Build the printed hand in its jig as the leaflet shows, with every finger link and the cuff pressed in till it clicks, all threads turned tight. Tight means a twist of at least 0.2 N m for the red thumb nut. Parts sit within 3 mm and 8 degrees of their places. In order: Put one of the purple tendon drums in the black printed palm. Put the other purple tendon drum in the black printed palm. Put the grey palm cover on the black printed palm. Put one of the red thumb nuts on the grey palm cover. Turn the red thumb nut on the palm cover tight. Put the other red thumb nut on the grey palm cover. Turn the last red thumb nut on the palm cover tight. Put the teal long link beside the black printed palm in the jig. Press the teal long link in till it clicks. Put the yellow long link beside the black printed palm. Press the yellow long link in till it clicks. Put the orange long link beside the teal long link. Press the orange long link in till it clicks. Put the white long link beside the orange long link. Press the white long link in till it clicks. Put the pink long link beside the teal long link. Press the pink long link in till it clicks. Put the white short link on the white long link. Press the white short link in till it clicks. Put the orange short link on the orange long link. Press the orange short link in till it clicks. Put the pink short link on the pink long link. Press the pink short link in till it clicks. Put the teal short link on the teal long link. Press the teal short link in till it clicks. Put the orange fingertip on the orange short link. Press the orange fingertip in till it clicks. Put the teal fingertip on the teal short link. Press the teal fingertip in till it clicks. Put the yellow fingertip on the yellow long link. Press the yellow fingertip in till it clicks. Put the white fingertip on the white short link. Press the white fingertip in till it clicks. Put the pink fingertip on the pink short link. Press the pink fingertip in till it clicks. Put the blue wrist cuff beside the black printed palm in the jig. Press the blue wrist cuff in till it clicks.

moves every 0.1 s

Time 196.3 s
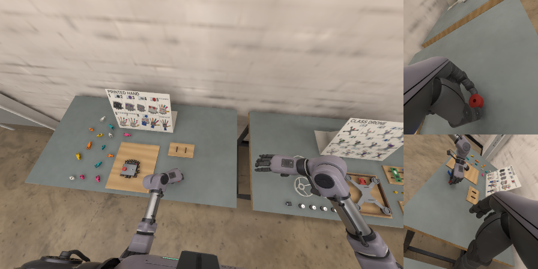C566 R581660274500600500404500529096t515488623i526605624m505606625r484606622l460602603e623616191 L464730271500600500407500463011t515473624i522438626m505456574r489460565l473462559e442649192

L500498500t502485496i499515495
L499490500500499500500t502485496m500500497r500500497
L498481501499497500500t503484496i499514495m500500497r500500497l500500498
L494474501499491500500m500500497l500500498
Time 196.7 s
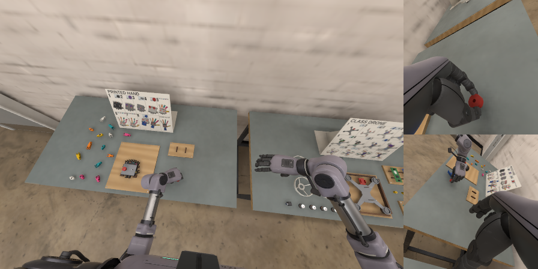C566 R581660274500600500404499529096t515488623i526605624m505606625r484606622l460602603e623616191 L463725271500600500409500460010t514472624i522439626m505456570r489460561l473462556e442648190

L488472502500483500500m500500497r500500497l500500498
L478480503500472501500t503485496i499515494m500500497r500499497l500500498
L471490505500463500500
L467497506500456500500m500500497r500499497l500499498
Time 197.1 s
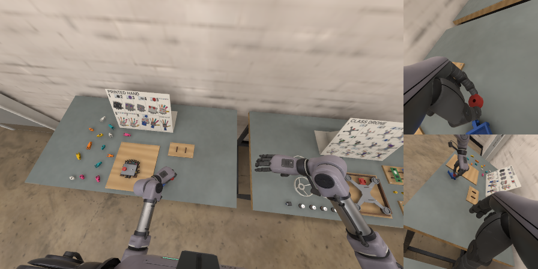C566 R581660274499600500404499529096t515488623i526605624m505606625r484606622l460602603e623616191 L453717273500600499435500424010t514472624i522439625m505456567r488459558l473462554e439645181

L465499506501454501500
L465501506501453501500m500500497r500499498l500499498
L465501506501452501500
L466500506501453501500
